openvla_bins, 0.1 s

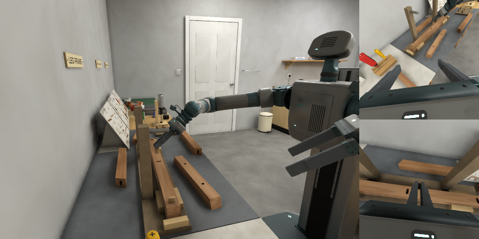R -116 132 981, -70 71 0, -25 -25 94, 9. L 295 103 500, -67 53 52, 51 -18 84, 128. Base. Camera 514, -1 -97 -26

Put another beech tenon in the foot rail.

130 132 121 128 128 128 0 128 128 128 128 128 128 255 128 128 128
